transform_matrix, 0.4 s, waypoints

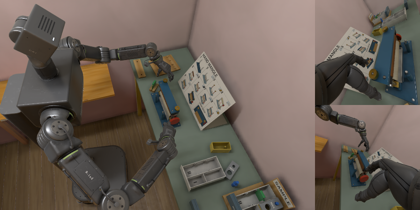R 480 -109 1089, -12 34 -93, 46 85 25, 67, tips 13 0 105, 20 79 106, 5 79 106, -8 34 55, -18 33 50. L 557 292 1040, 4 -2 -100, -82 57 -4, 80, tips 12 7 104, 20 -84 105, 5 -86 105, -9 -34 55, -18 -33 50. Base. Camera 353 -565 2050, 11 54 -83, 99 -14 3
right matrix: -0.879 0.462 -0.121 0.480 0.401 0.851 0.338 -0.109 0.259 0.248 -0.934 1.089; gripper: 0.067; thumb: 0.013 0.000 0.105; index: 0.020 0.079 0.106; middle: 0.005 0.079 0.106; ring: -0.008 0.034 0.055; little: -0.018 0.033 0.050
left matrix: -0.575 -0.817 0.036 0.557 -0.818 0.575 -0.021 0.292 -0.004 -0.042 -0.999 1.040; gripper: 0.080; thumb: 0.012 0.007 0.104; index: 0.020 -0.084 0.105; middle: 0.005 -0.086 0.105; ring: -0.009 -0.034 0.055; little: -0.018 -0.033 0.050
base: 0.000 0.000 0.000

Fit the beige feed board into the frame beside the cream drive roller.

right matrix: -0.992 0.054 -0.116 0.467 0.052 0.998 0.021 -0.068 0.117 0.015 -0.993 1.074; little: -0.018 0.033 0.049
left matrix: -0.338 -0.894 0.293 0.500 -0.941 0.326 -0.093 0.411 -0.013 -0.307 -0.952 1.021; index: 0.020 -0.086 0.105; ring: -0.009 -0.034 0.054; little: -0.017 -0.033 0.050
